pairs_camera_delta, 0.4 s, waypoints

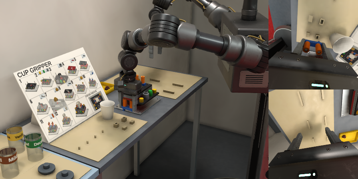R 113 -189 1925, 0 92 38, -53 32 -78, 80. L -27 72 1551, 0 92 38, -85 -20 48, 55. Base. Camera 728, 0 -92 -38

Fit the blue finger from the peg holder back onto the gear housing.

R: position x=+0 y=+0 z=+1 | L: position x=+10 y=-99 z=+86 rotation rx=-0.1 ry=+0.0 rz=-0.2 grip=-6
